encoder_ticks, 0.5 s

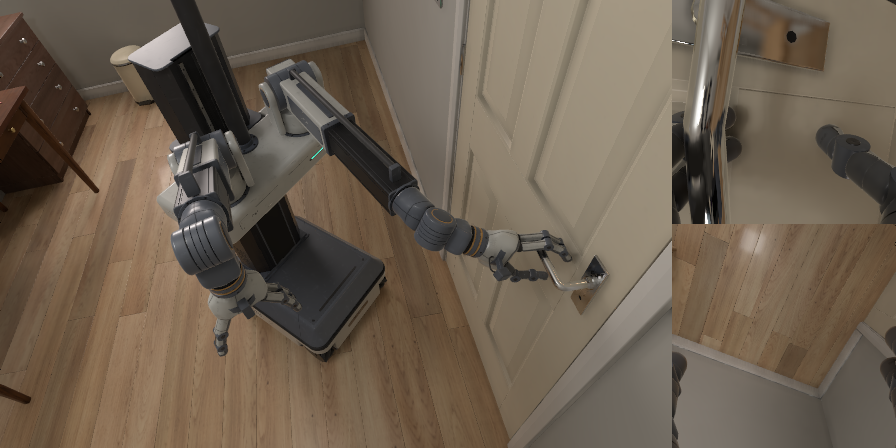R joints 30 116 158 0 -116 -102, 504 -429 1065, 1 0 -100, 31 95 0, 126, tips 0 -75 146, 12 74 147, -12 74 147. L joints -23 91 246 -60 -53 82, 866 10 975, 83 41 -39, -25 -35 -90, 50, tips 0 30 145, 12 -39 146, -12 -36 145. Torso joints 548. Camera 894 -534 1730, -48 42 -77, 78 60 -15
2385,3368,158,2048,734,890,126,0,-75,146,12,74,147,-12,74,147,1789,3085,246,1366,1441,2976,50,0,30,145,12,-39,146,-12,-36,145,548

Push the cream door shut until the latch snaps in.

2385,3367,158,2048,734,890,126,0,-75,146,12,74,147,-12,74,147,1768,3129,232,1382,1378,2911,50,0,32,146,12,-39,148,-12,-40,148,548
